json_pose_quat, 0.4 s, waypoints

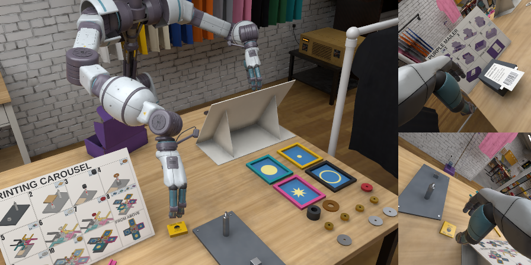R 964 -505 124, -5 -11 -99, 86 -50 1, 68, tips 21 14 153, 30 102 155, 6 103 154. L 600 278 167, 13 0 -99, -82 57 -10, 85, tips 22 -6 154, 30 -111 154, 6 -111 154. Base. Camera 1681 -1002 907, -65 55 -52, 67 74 -4
{"right": {"position": [0.964, -0.505, 0.124], "rotation": [0.035, 0.865, 0.498, -0.051], "gripper": 0.068, "thumb": [0.021, 0.014, 0.153], "index": [0.030, 0.102, 0.155], "middle": [0.006, 0.103, 0.154]}, "left": {"position": [0.600, 0.278, 0.167], "rotation": [0.057, -0.465, 0.883, -0.028], "gripper": 0.085, "thumb": [0.022, -0.006, 0.154], "index": [0.030, -0.111, 0.154], "middle": [0.006, -0.111, 0.154]}, "base": [0.000, 0.000, 0.000]}

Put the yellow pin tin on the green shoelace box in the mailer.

{"right": {"position": [0.962, -0.501, 0.020], "rotation": [0.029, 0.866, 0.498, -0.044], "thumb": [0.021, 0.014, 0.154], "index": [0.030, 0.101, 0.155]}, "left": {"middle": [0.006, -0.110, 0.154]}}
